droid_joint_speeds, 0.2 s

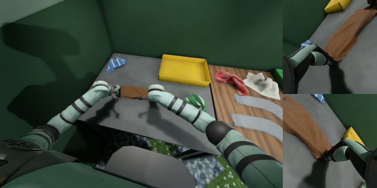R joints 53 10 -58 79 39 -90 89, 508 61 808, 0 0 -100, 99 14 0, 0, tips 12 35 105, 18 41 105, 3 38 105. L joints 14 42 -18 109 48 -78 51, 472 284 805, 0 0 -100, -100 7 0, 0, tips 11 -41 104, 18 -38 104, 3 -38 105. Torso joints 265. Base. Head 14 49. Camera 121 21 1382, 56 16 -81, 25 -97 -2

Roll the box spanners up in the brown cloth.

[-0.06, 0.01, 0.02, 0.18, 0.02, -0.19, 0.09, 1.00, 0.000, 0.000, 0.000, 0.000, 0.000, 0.000, 0.000, 0.000, 0.000, -0.04, 0.04, 0.03, 0.11, 0.04, -0.07, 0.05, 1.00, -0.028, 0.190, 0.101, 0.021, -0.124, 0.068, -0.005, -0.071, 0.035, 0.000, 0.000, 0.000, 0.00, 0.00, 0.00]
